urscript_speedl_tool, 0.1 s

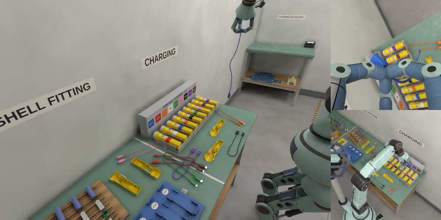R 390 152 1003, 6 88 47, -12 47 -87, 0, tips 0 -6 131, 8 4 133, -8 4 133. Base. Camera 679, -2 53 85, 100 4 0

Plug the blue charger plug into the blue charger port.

speedl(in_tool([0.000, 0.000, 0.000, 0.00, 0.00, 0.00]), a=5)
rq_move(255)
set_thumb([0.000, 0.000, 0.000])
set_index([0.000, 0.000, 0.000])
set_middle([0.000, 0.000, 0.000])
set_base([0.000, 0.000, 0.00])
